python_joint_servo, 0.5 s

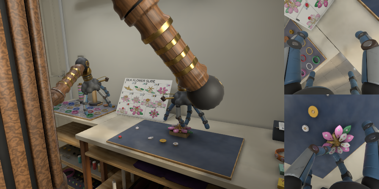R joints 51 38 -82 94 36 -100 43, 647 -233 86, 0 -4 -100, 99 -15 1, 14, tips 0 -17 179, 126 0 171, 1 17 178, -126 0 171. L joints 6 0 10 120 5 -100 76, 582 354 144, 34 0 -94, 0 -100 0, 195, tips 0 110 179, 110 0 179, 0 -110 179, -110 0 179. Torso joints 492. Base. Camera -298 -603 470, 81 55 -21, 55 -83 -4
right.servo_j([0.893, 0.671, -1.426, 1.643, 0.631, -1.739, 0.758])
right.gripper.move(0.014)
right.move_thumb(0.000, -0.017, 0.179)
right.move_index(0.126, 0.000, 0.171)
right.move_middle(0.001, 0.017, 0.178)
right.move_ring(-0.126, 0.000, 0.171)
left.servo_j([0.107, -0.006, 0.167, 2.097, 0.094, -1.751, 1.330])
left.gripper.move(0.195)
left.move_thumb(0.000, 0.110, 0.179)
left.move_index(0.110, 0.000, 0.179)
left.move_middle(0.000, -0.110, 0.179)
left.move_ring(-0.110, 0.000, 0.179)
torso.move(0.492)
base.move(0.000, 0.000, 0.000)

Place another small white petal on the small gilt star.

right.servo_j([0.849, 0.682, -1.443, 1.635, 0.569, -1.776, 0.823])
right.gripper.move(0.000)
right.move_thumb(0.000, -0.013, 0.177)
right.move_middle(0.000, 0.011, 0.175)
